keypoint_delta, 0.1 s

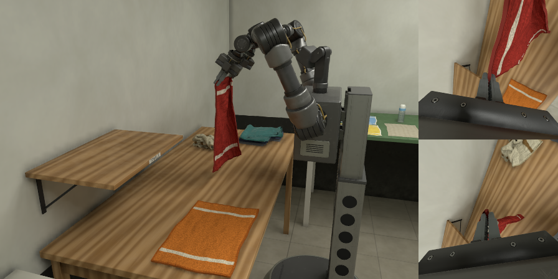R 112 255 1857, -55 82 18, 82 47 33, 4. L 32 254 1630, -54 82 19, 78 57 -26, 3. Base. Camera 765, -1 31 95, 100 2 0

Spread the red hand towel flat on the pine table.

R496500503504501506498499497 L496501499503503499496498501 B500500500
